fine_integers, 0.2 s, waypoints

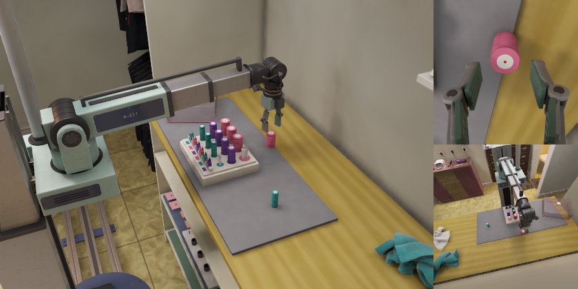R 751 10 963, 0 0 -100, 96 26 0, 52. Base. Camera 67 -1230 1854, 29 77 -57, 93 -37 -3
75122,981,96345,19056,24953,-45,5223,0,0,0

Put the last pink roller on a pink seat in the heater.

75126,906,96042,19088,24967,-63,5278,1,23,0
